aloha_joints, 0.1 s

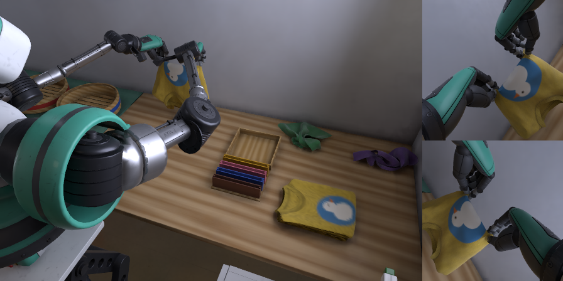R joints 69 16 -58 54 39 -37 8, 746 -74 1109, 44 -1 -90, 80 45 39, 0, tips 12 37 124, 22 51 126, 5 55 129, -13 47 122, -28 49 110. L joints 66 11 -48 51 37 -38 0, 749 56 1113, 45 -3 -89, -79 47 -41, 0, tips 16 -51 120, 25 -59 127, 5 -40 120, -13 -47 121, -27 -49 109. Torso joints 393. Base. Camera -257 -536 1680, 71 29 -65, 35 -94 -3
[1.144, 0.188, -0.835, 0.898, 0.640, -0.668, -0.009, 0.00, 0.016, -0.051, 0.120, 0.025, -0.059, 0.127, 0.005, -0.040, 0.120, -0.013, -0.047, 0.121, -0.027, -0.049, 0.109, 1.197, 0.277, -1.014, 0.949, 0.678, -0.654, 0.135, 0.00, 0.012, 0.037, 0.124, 0.022, 0.051, 0.126, 0.005, 0.055, 0.129, -0.013, 0.047, 0.122, -0.028, 0.049, 0.110, 0.393, 0.000, 0.000, 0.000]

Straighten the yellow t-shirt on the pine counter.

[1.143, 0.160, -0.839, 0.858, 0.613, -0.632, 0.005, 0.00, 0.020, -0.073, 0.107, 0.019, -0.035, 0.116, 0.005, -0.040, 0.120, -0.013, -0.047, 0.121, -0.027, -0.049, 0.109, 1.187, 0.284, -1.012, 0.931, 0.692, -0.621, 0.109, 0.00, 0.019, 0.072, 0.107, 0.019, 0.030, 0.116, 0.005, 0.037, 0.119, -0.013, 0.047, 0.122, -0.028, 0.049, 0.110, 0.393, 0.000, 0.000, 0.000]
